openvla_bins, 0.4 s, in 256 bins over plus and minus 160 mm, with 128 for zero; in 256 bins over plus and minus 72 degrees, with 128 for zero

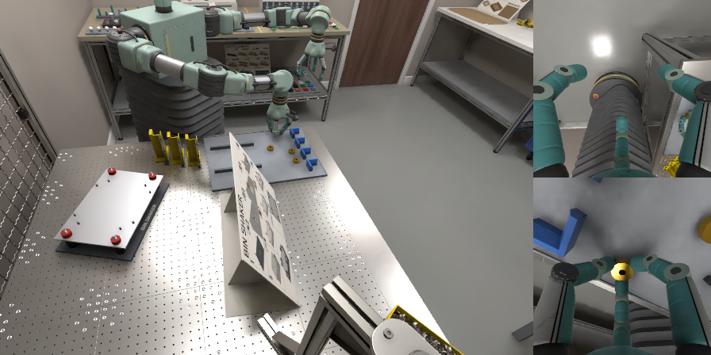R 43 -195 1286, -5 72 69, -95 16 -25, 22, tips 0 -19 146, 17 10 145, -17 9 145. L 211 -489 1388, -5 72 69, 66 54 -52, 94, tips 0 55 146, 47 -27 147, -47 -27 147. Base. Camera 767, 6 -72 -69

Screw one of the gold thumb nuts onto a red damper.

128 125 124 128 128 128 13 128 128 128 128 128 128 128 128 128 128 128 128 128 128 128 167 128 128 128 128 128 128 128 128 128 128 128 128
